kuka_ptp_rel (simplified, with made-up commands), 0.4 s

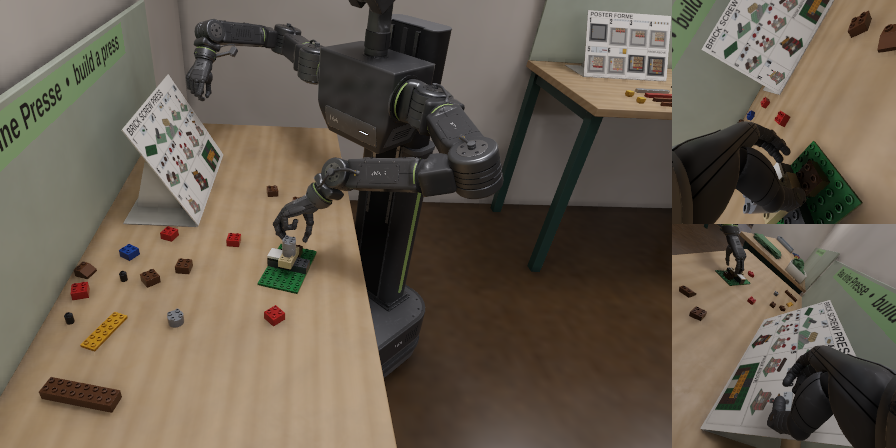R joints 95 119 -84 122 113 -69 -34, 310 -441 203, 0 -1 -100, 82 58 -1, 7, tips 15 26 91, 15 54 92, 5 37 63, -9 34 55, -18 33 50. L joints 94 58 -117 132 46 -42 33, 423 128 63, 16 10 -98, -55 83 0, 41, tips 13 -12 104, 20 -67 105, 5 -65 105, -8 -34 52, -18 -33 47. Torso joints 616. Base. Camera 1035 836 737, -60 -57 -56, -72 69 8

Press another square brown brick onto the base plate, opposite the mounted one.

R: PTP_REL {A1 0.03, A2 -0.17, A3 0.35, A4 -0.11, A5 0.10, A6 -0.31, A7 0.20}
R: GRIP(6.9)
L: PTP_REL {A1 5.91, A2 -10.23, A3 3.47, A4 -14.22, A5 19.65, A6 0.65, A7 -6.37}
L: GRIP(40.6)
L: SET_ring({ring_x 0.1, ring_y 0.3, ring_z 2.2})
L: SET_little({little_x -0.4, little_y -0.2, little_z 1.9})
SET_torso({t1 -2.0})
